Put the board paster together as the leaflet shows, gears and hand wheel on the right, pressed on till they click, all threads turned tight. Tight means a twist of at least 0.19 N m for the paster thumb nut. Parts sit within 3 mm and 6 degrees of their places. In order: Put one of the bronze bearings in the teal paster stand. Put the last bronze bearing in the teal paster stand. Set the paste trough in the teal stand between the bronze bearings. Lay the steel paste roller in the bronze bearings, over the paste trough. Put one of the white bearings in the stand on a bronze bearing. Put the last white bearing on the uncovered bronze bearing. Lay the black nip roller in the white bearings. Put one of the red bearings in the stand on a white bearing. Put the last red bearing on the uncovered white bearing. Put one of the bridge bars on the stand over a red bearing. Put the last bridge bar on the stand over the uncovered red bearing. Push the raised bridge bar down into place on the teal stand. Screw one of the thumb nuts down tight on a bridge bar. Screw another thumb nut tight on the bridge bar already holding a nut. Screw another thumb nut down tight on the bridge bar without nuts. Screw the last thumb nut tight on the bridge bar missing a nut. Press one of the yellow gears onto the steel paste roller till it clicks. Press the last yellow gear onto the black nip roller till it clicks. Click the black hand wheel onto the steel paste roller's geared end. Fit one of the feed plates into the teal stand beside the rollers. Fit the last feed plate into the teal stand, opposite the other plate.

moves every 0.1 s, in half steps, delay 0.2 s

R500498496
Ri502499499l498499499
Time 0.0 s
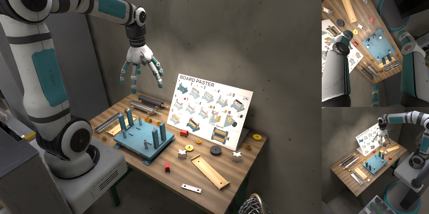C534 R473608461500600500421500562158t500410647i585472647m553573647r447573647l415472647e427512377

Ri510497495l490497495
Ri519494489l481494489
Ri518494489l482494489
Ri516495489l484495489
Ri512496491l488496491
hold
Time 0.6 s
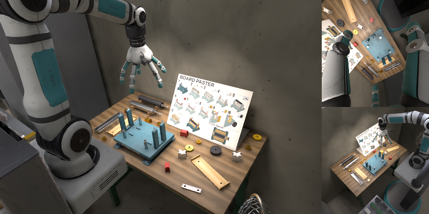C534 R473608461500600500421500562158t500410647i603466637m553573647r447573647l397466637e427512377

hold
R502502500500498500500
R499514510500492500500t500504500m498497500r502497500
R497530524500482500500t500507500m496494500r504494500
R495550542500470502500t500510500m494492500r506492500
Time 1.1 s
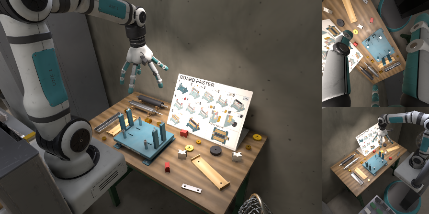C534 R472610463500600500420500559158t500411647i612463630m552572647r448572647l388463630e427513378

R494570556500460502500t500510500m494492500r506492500
R490582565500452502500t500509500m494492500r506492500
R490586569500448502500t500506500m494492500r506492500
R490588571500448502500t500505500m494491500r506491500
R490590571500448502500t500505500m494491500r506491500
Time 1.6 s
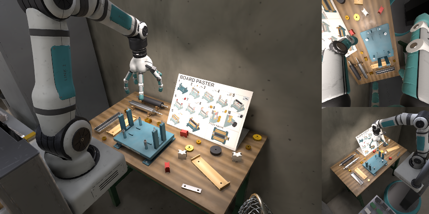C534 R470629479499600498403499524131t500426647i612464630m543559647r457559647l388463630e435517398

R490590569502448502500t500507500m494491500r506491500
R490588569502446502500t500508500m493491500r507491500
R492586572502446504500t500508500m493491500r507491500
R492588572502448504500t500508500m493491500r507491500
R492588572502448502500t500508500m493491500r507491500
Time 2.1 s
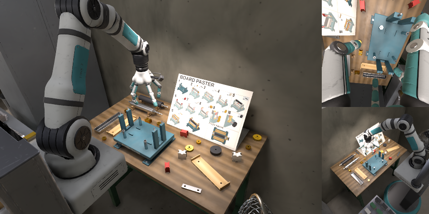C534 R467652497498600496403497478105t500435647i612463630m534547647r466547647l388463630e441528419

R490588571502448502500t500508500m493491500r507491500
R490588571504448504500t500508500m493490500r507490500
R490588567504450504500t500509500m493490500r507490500
R493588547502462502500t500510500m493490500r507490500
R495582528502478502500t500511500
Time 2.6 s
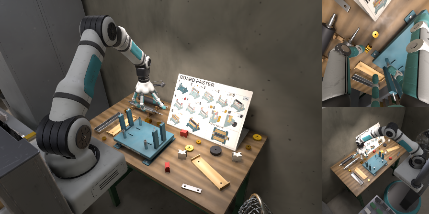C534 R465677518496600494425493434074t500448647i612463630m524533647r476533647l388463630e444550441

R497558510504490500500t500511499m496495499r504495499
R498532500t500511499m497496499r503496499
R498514496t500511500
R500506496t500503499i501500499m498497499r502497499
Rt500512495i499501501m492489495r508489495l501501501
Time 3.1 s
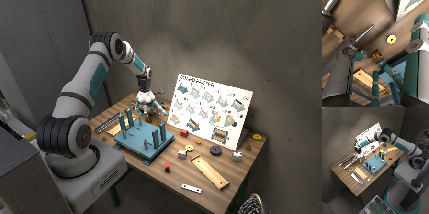C534 R463694523496600494437493423047t500465646i612463630m517524646r483524646l388463630e445566450

Rt500502500i501500499m500500501r500500501l499500499
R500498498t500501502
Rt500499501m501502501r499502501
Rt500500501i503499497m502502501r498502501l497499497
hold
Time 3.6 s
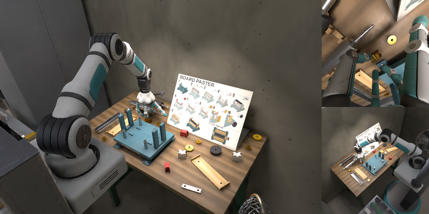C534 R463695523496600495436493423038t500471646i610464632m515521646r485521646l389464631e445567451

R500496496
R501494494i503499497m501501500
Rr500501500
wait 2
R500512500493500505500
R498528500489500511500
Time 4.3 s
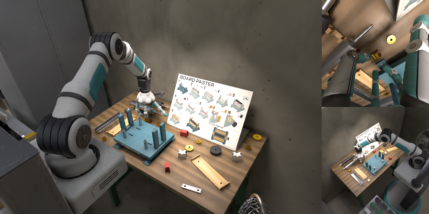C534 R463695523496600495436493423040t500472647i611464631m517522647r484523647l389464631e445566450

R498540496491500507500
R499540494
R497530494
R498518496
R498508496
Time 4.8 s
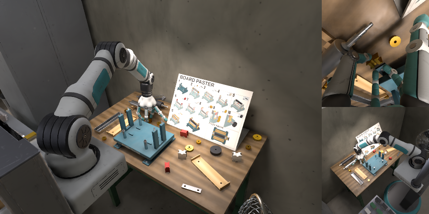C534 R463704523491599488437486424040t500472647i611464631m517522647r484523647l389464631e447576453

hold
hold
hold
Rt500504500i501499498m498497500r502496500l498499498
Rt500505500m497496500r503495500
Rt500505500m497496500r503495500
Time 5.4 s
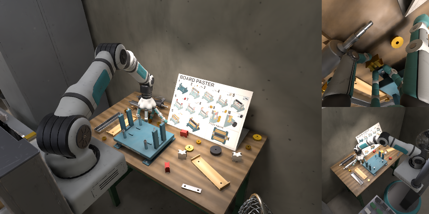C534 R462705522491599489437486424040t500472647i611464631m517522647r484523647l389464631e447577454

Rt500505500m497496500r504495500
Rt500505500m497496500r504495500
Rt500505500i504499496m497496500r504495500
Rt500506500m496495500r504495500
Rt500500499m498497500r501499499
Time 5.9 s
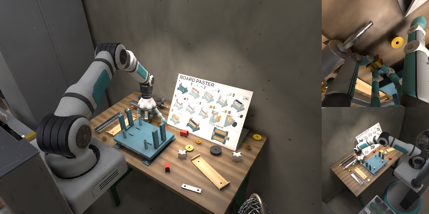C534 R462705522491599489437486424024t500480647i609464633m512516647r489515648l387463629e447577454

Rt500505497i504499497m498496497r503495496l501500501
Rt500509494i501500499m496494495r505491494l503501503
Rt500513493i497501503m495492494r506490494l507502506
R502494498i494502505m496493496r505491495l508503507
R504474500t500512494i494502505l507502505
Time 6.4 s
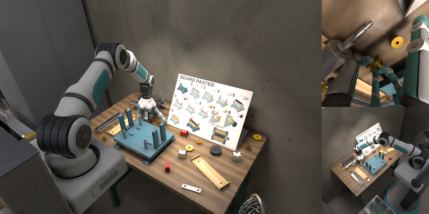C534 R462706522491599489437486424020t500481646i609465633m510514646r491514646l390464632e447577454

R506448499500502500500i494502505r504491495l506502505
R510424479502516498500i494502505l506502504
R517410454502532498500l506502504
R522406434502544498500
R523410422500552498500m497493496r503491495l504502503
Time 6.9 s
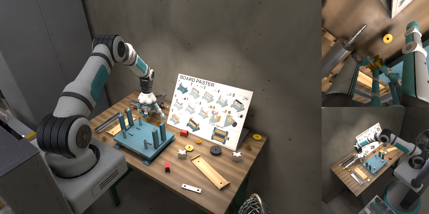C534 R464693520491599491430487429019t500481646i601467639m510514646r491514646l400467639e447569451

R524412416500556498500l504502503
R524414414500558498500
R526420410500562498500m498493497r503491496l500499500
R529426405500564500500
R530436399500568502500
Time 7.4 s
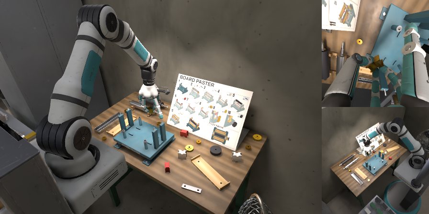C534 R472667496490600498403490480019t500481647i599468640m510514646r491514646l405469643e448536427

R530446395500572502500l498500498
R533456391500574504500
R530470393499572506500r502490496l499500499
R524504416500556504500l504501502
R516534446498538504500
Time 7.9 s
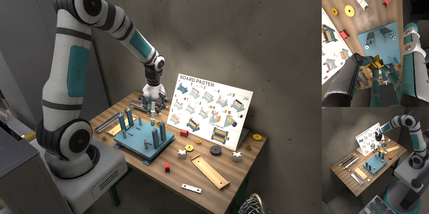C534 R479654470489599506409487540020t500481647i599468640m510514646r491514647l403469641e446523407

R509542473498520502500
R505532491m499492497l503501502
R500518498
R498508498
hold
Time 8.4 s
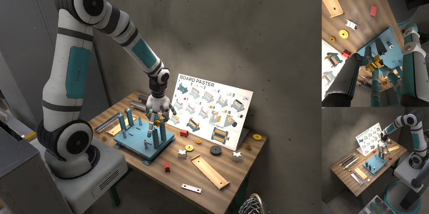C534 R483662460489599508422486561019t500481647i599468640m510514646r490513647l408470644e449522403

hold
Rr502490495l499500499
hold
hold
R498502498498498496500l502501501
R496506498497498492500
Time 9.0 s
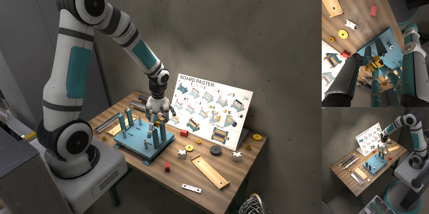C534 R482663460489599508422486561019t500481647i599468640m510514646r491513647l408470644e449522404

R496510498
R498510496498498496500
R500510496
R500510498
hold
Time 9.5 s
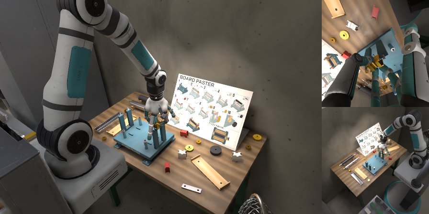C534 R482666460494600506420491560019t500481647i599468640m510514646r491513647l410471645e449523406

Rm500492497r501490496l501500500
R500498496
hold
hold
hold
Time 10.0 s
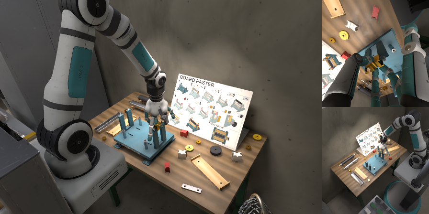C534 R482667460494600506420491560019t500481647i599468640m510513646r490513647l411471645e449523406

R500518498
R500542498
R500556498
R500560498
R500562496
R498558496
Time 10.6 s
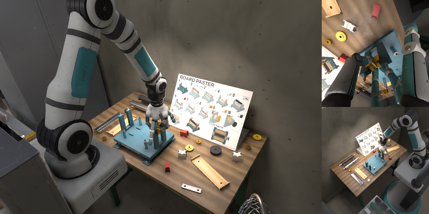C534 R482677460493600506420491560019t500480647i599468640m510513646r490513647l411471645e455529414

R498542496
R500524496
R500510496
hold
hold
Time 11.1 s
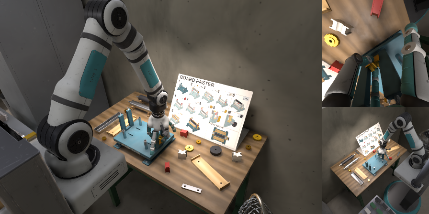C534 R482689460493600506420491560019t500481647i599468640m510513646r490513647l411471645e459535420

R500498498500502500500t500510495m500494498r501493497
Rt500503498m500498499r500497499
Rt500499500m500501500r499500500
R500494498r499500500
R500474498m501501500r499501500
